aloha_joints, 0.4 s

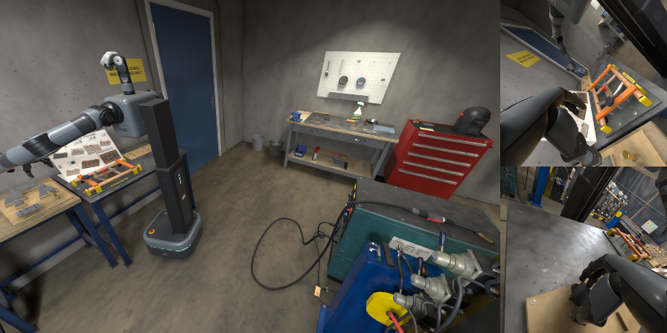R joints 47 76 -119 60 -15 63 17, 332 -489 -15, 0 -1 -100, -36 93 -1, 48, tips 17 14 124, 27 80 125, 6 78 125, -15 78 121. L joints 11 81 -32 77 -41 77 51, 465 383 194, 23 -25 -94, 19 96 -21, 80, tips 17 1 124, 28 -95 125, 6 -95 125, -17 -95 121. Torso joints 814. Base. Camera -889 1080 822, 12 -84 -53, -99 -16 3
[0.190, 1.408, -0.562, 1.342, -0.711, 1.336, 0.893, 0.83, 0.017, 0.001, 0.124, 0.028, -0.095, 0.125, 0.006, -0.095, 0.125, -0.017, -0.095, 0.121, 0.817, 1.329, -2.070, 1.054, -0.259, 1.096, 0.288, 0.50, 0.017, 0.014, 0.124, 0.027, 0.080, 0.125, 0.006, 0.078, 0.125, -0.015, 0.078, 0.121, 0.814, 0.000, 0.000, 0.000]

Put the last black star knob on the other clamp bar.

[0.190, 1.408, -0.562, 1.342, -0.711, 1.336, 0.893, 0.83, 0.017, 0.001, 0.124, 0.028, -0.095, 0.125, 0.006, -0.095, 0.125, -0.017, -0.095, 0.121, 0.817, 1.329, -2.069, 1.054, -0.259, 1.096, 0.288, 0.36, 0.017, 0.020, 0.124, 0.025, 0.071, 0.125, 0.006, 0.070, 0.125, -0.015, 0.072, 0.121, 0.814, 0.000, 0.000, 0.000]
